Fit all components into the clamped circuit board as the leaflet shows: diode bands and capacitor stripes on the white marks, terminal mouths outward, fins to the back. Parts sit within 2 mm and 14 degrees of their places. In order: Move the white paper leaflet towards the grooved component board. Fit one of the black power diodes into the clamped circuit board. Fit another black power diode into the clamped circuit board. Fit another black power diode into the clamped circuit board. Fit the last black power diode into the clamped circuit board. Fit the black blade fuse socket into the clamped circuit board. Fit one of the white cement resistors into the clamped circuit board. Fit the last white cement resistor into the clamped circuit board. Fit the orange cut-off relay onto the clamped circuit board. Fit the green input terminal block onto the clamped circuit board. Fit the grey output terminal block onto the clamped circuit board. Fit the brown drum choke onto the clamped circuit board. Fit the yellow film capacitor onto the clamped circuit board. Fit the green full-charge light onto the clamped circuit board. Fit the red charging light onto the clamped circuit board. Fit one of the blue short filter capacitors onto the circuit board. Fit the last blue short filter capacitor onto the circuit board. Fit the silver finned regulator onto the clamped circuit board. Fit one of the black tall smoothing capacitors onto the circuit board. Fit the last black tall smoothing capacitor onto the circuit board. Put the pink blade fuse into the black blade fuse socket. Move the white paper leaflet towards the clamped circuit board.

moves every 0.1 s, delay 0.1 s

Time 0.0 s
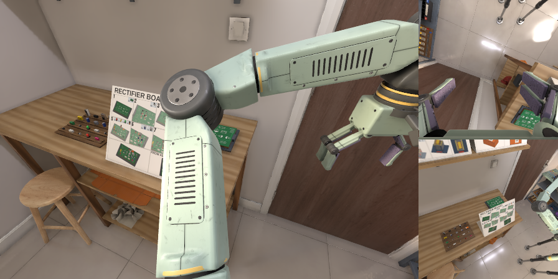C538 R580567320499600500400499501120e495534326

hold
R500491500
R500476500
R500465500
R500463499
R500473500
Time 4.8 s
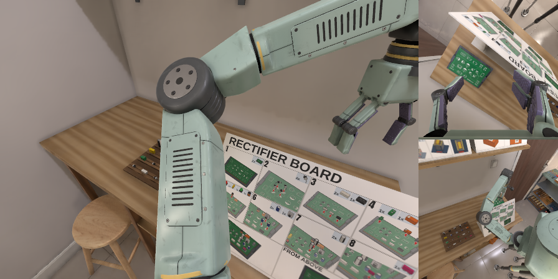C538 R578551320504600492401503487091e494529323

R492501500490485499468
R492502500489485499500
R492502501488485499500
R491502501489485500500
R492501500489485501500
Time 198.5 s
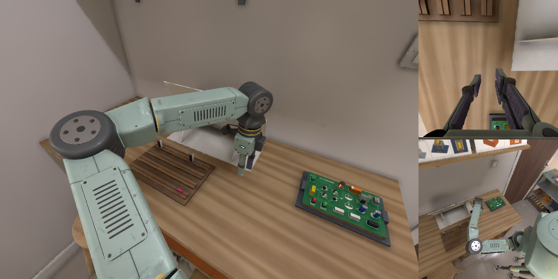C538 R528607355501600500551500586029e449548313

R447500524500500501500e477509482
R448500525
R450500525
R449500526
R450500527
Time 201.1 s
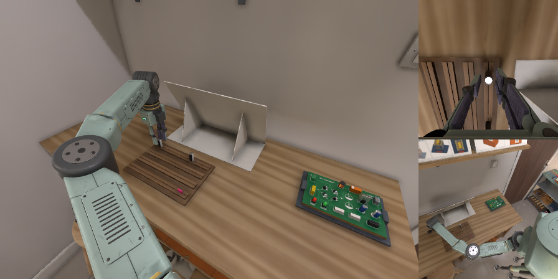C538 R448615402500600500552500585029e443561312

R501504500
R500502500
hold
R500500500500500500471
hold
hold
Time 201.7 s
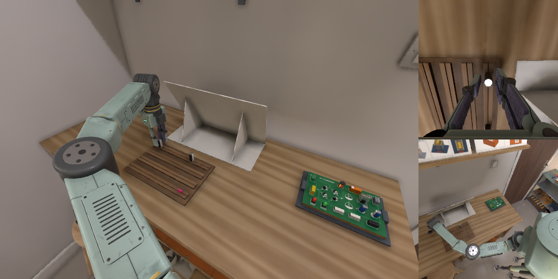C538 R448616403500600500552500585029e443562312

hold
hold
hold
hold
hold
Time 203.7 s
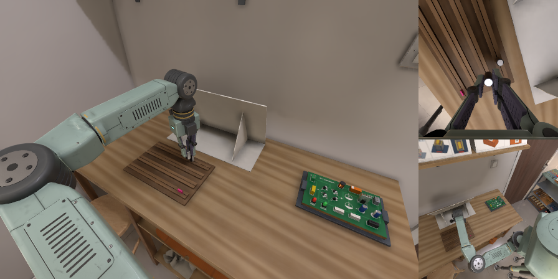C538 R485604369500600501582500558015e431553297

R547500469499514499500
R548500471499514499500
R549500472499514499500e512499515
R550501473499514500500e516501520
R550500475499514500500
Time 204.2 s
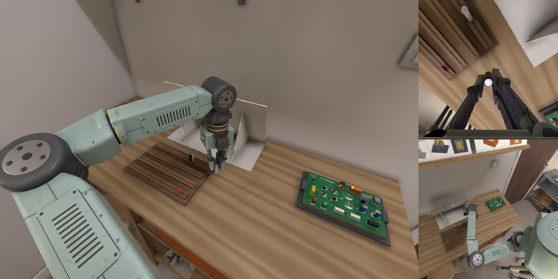C538 R510604353500600500594500535015e435551301

R552500476500514499500
R551500478500513499500
R552500479500514499500
R551500482500514500500
R554500482500514500500
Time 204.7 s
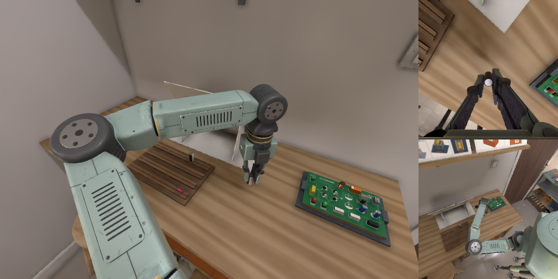C538 R534604343500600500599500513015e448550313

R553500484500514499500
R553500486500514499500e545501523
R555500487500514499500e549503522
R554500489500513500500
R554500490500513499500
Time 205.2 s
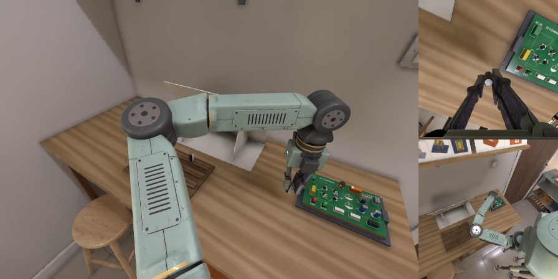C538 R565604334500600500599500485015e472548326

R555501491500513499500
R555502493500513499500
R554504495500513499500
R554506497501513499500
R551509498501512499500
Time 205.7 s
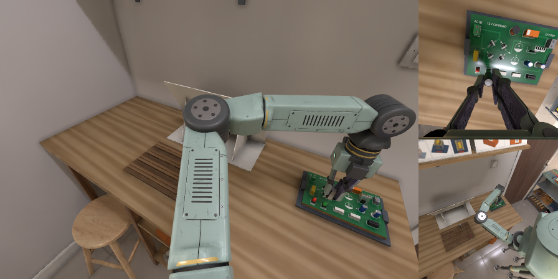C538 R591605330499600499593500464015e501549332

R543511499501510499500
R527513500501506499500
R514513501500503499500
R505508501
R501503501500501500500
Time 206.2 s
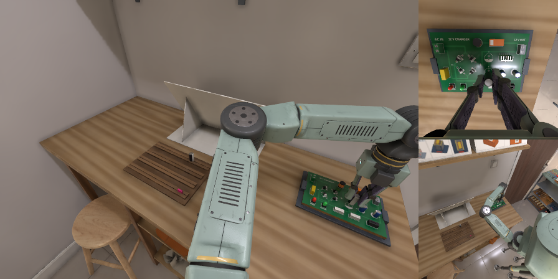C538 R610611329500600500587500450015e520553331

hold
hold
R500503500
R500505500
R500506500
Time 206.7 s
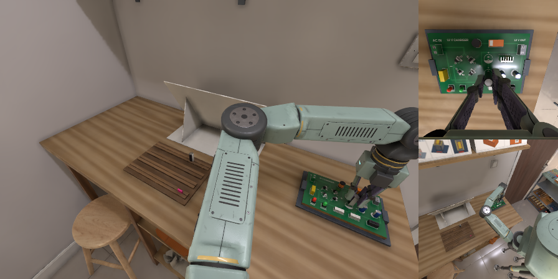C538 R610612330500600500586500450015e520554332

R500504500
R500503500
hold
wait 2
R500501500
R500502500
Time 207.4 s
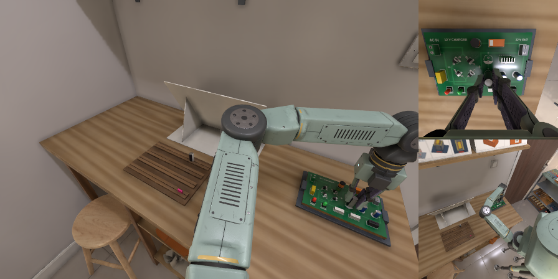C538 R610614330500600500586500450015e520555332

R500503500
R500503500
hold
hold
R500501500500500500510
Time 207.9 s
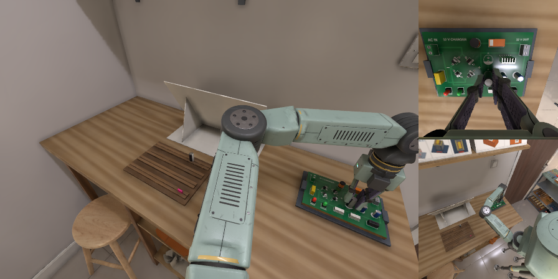C538 R610615330500600500586500450015e520555332

R500501500500500500506
hold
hold
R500498500
R500490500
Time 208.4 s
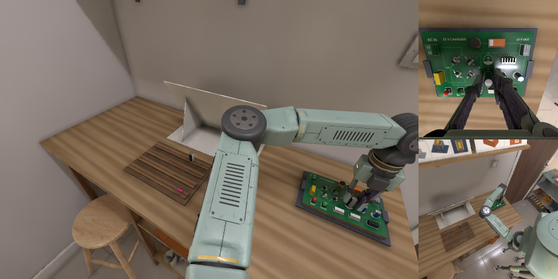C538 R610615329500600500586500450022e520555332

R499480500
R496467500
R489459500e491483497
R473466499e476487500
R458479498500500500507
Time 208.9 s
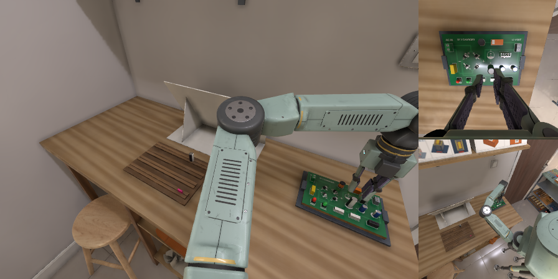C538 R607600329500600500586500450022e518549331

R448490499
R447497501
R445501503
R445501504
R445501506
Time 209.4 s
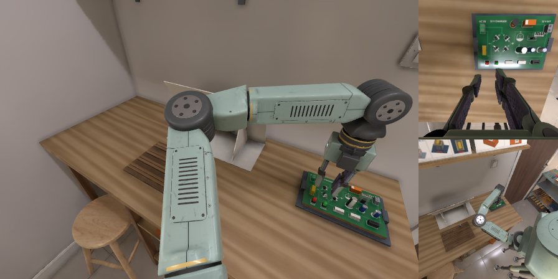C538 R580596330501600501586500450029e493546331

R445501509
R445501511e450510487
R446501513500501501500
R448501515
R449501518
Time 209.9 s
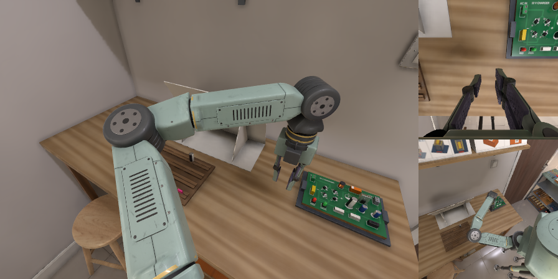C538 R552597335501600501586500449029e465550324

R450501520
R451500522e465496474
R450500525e468494473
R451500526e474499477
R454501528
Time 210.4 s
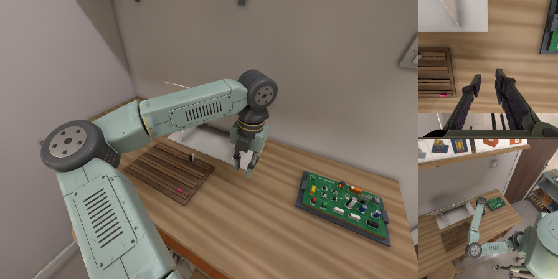C538 R525597347501600500586500449029e445552312

R455500530
R456500532500501501500e488492484
R457500534e492489487
R459500535
R460502536
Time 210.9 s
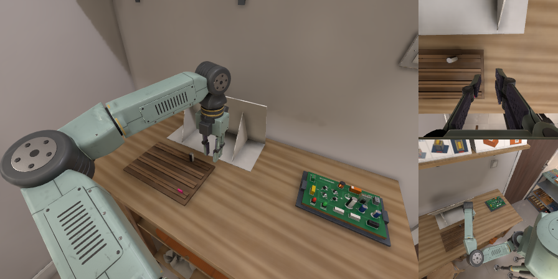C538 R504597361500600499586499448029e437551303

R461506538
R464510537
R476520527
R486529516
R495528507
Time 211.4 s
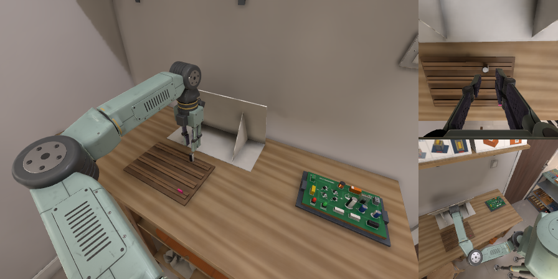C538 R485601379500600499586499448029e437555305

R500520502
R501511500
hold
hold
hold
hold
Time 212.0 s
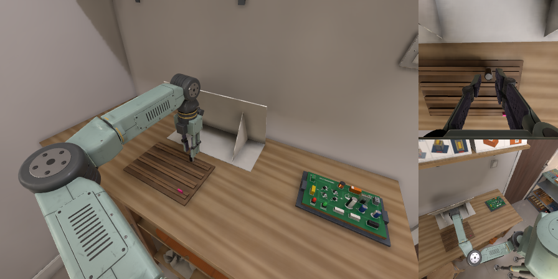C538 R484610381500600500585500448029e436560305

R500507500
R500513500
R500515500
R500511500
R500507500
R500504500
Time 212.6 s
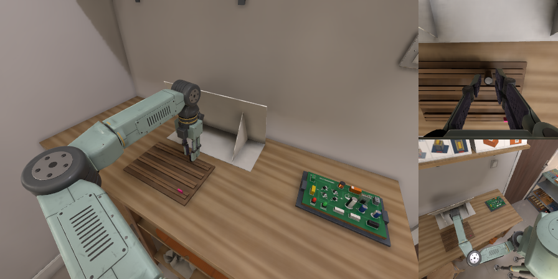C538 R484616381500600500586500448029e435562305

R500502500
hold
R500500500500500500471
hold
hold
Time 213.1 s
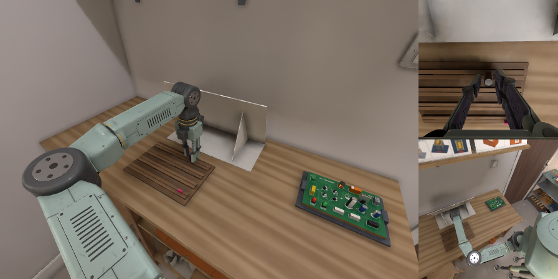C538 R484617381500600500586500448028e435563305

hold
hold
hold
hold
hold
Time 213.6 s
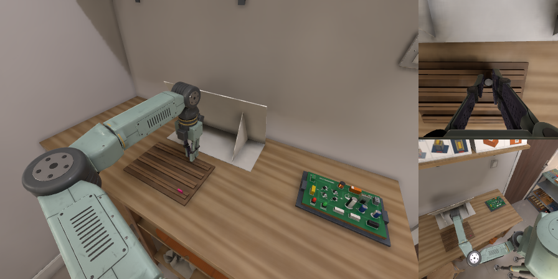C538 R484617381500600500586500448016e435563305

hold
hold
R500490500
R501478499
R504464496500502500500
R508456492500504500500
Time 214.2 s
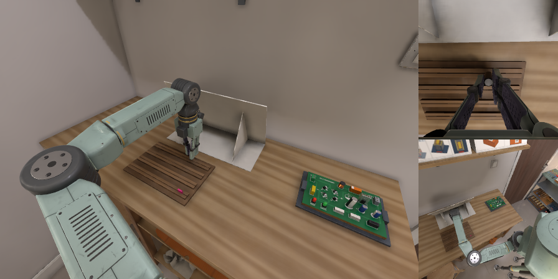C538 R484612381500600500585500448015e436560305

R517456483500507500500
R526462473500510500500
R533472467499513500500
R537480465499515500500
R541488464499517500500
